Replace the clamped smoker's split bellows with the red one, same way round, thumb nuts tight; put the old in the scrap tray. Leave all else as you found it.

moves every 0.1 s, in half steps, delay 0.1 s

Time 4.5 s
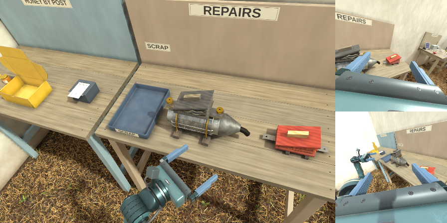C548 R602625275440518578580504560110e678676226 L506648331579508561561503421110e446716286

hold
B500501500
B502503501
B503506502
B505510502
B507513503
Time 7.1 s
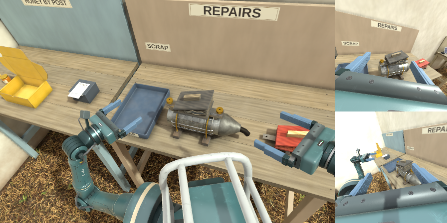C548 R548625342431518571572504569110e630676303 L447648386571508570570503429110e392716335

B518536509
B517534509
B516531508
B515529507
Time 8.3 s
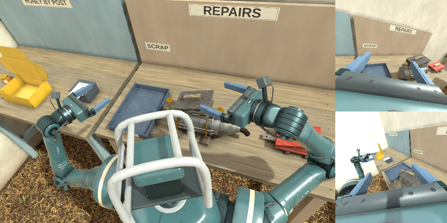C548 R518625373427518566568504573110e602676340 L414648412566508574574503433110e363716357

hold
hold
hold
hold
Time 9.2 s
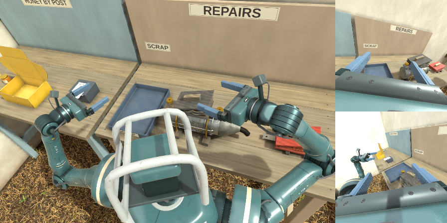C548 R517626374426522563566505575101e601676341 L416647413570509571571507430105e361713358

R493528490452470480460 L579470512524554530460
R493534488440466478463 L591466515534560526460
R493534486432466479500 L593464515539558511468
R493530486427468483500 L585464516540548495500
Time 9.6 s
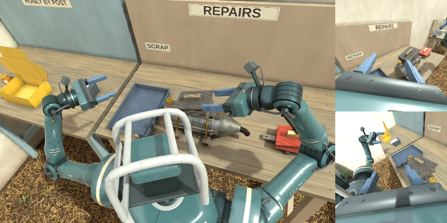C548 R516631372420547538552523582069e597671346 L430642415588513546541529414073e358701363

R495528486425476490500 L573468515539538481500
R495524490421486494500 L565470513538526467500
R495520492421494494500 L559472514533516459500e505494514
R496516496427498495500 L553476512529508458500e505502514
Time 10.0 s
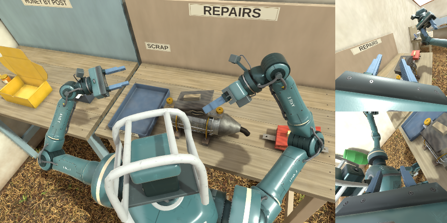C548 R515637369421561492541562567050e590669353 L447635418598493520521551416050e357691367

R498512500435504495500 L547480515523500458500e514512525
R500510502439508493500 L552484520521494460500e534544552
R498510506433510487500 L568486527519484458500
R499512512426514481500 L586488530517478463500
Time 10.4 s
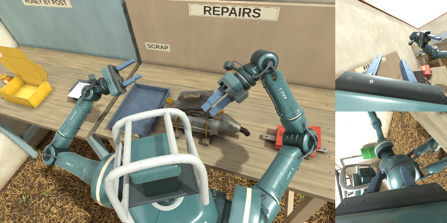C548 R514640369423553464545585528050e588672356 L458631421591461514536557426050e361694373

R503512516424518478500 L592494527515474483500
R505510516428520473500 L586502522512476505500
R503510516438522473500 L565508515512484521500
R501510520448522472500 L545514513510492529500
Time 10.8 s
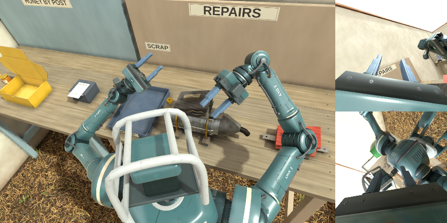C548 R515643372424538447559575470050e588673356 L479629426582448523554560442050e374696390

R504510522450524470500 L537520509513498539500
R506512526449526468500 L533526506516504551500
R506514530453530463500 L528530504520510559500e500424502
R509518535455538457500 L524536502527516568500
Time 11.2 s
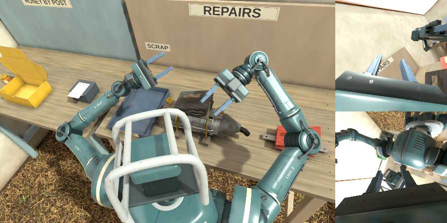C548 R516646377423535447563543436050e590670354 L486633428595473518532580450050e372678390

R509522541456546453500 L522546500534522578500
R511526545462550449500 L512548497538528581500
R514528547470552446500 L504550496540534579500
R514530549480554443500 L496552494540538577500e567438535
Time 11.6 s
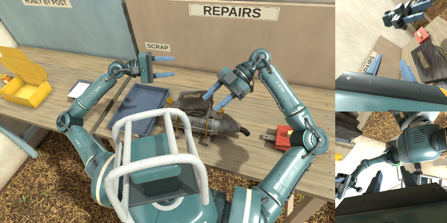C548 R518650386422549461544499410050e591661350 L490643428597525501476593473050e383667398

R518532551486554441500 L490552495540540575500
R520532551493552436500 L483550493538544575500
R524532548499550434500 L480550496536546574500e575436516
R528532546503546432500 L476548496534548574500e575436508
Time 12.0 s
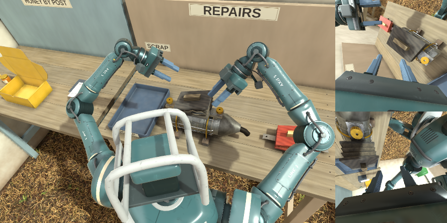C548 R522657397440578483501480402050e587648348 L487653427568573489428568512050e398654403

R529530544505540429500e450432498 L472546496533550572500e575446504
R529528540507534433500e437424493 L472542498529550568500e566452499
R527524534505528439500e433424487 L472536502525544562500e555444486
R522514522505520456500e443442488 L480524501518534547500e537448479
